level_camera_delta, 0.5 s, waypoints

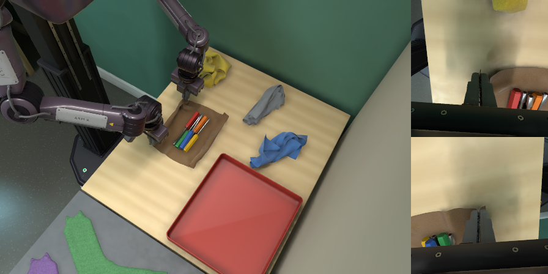R -159 1125 604, -3 100 1, -80 -3 60, 2. L -49 1118 793, -8 100 5, 84 10 -53, 2. Base. Camera 1957, 2 88 48, 100 -2 0

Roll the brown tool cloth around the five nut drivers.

R508483494501497501498 L509483497499500498501 B500500500
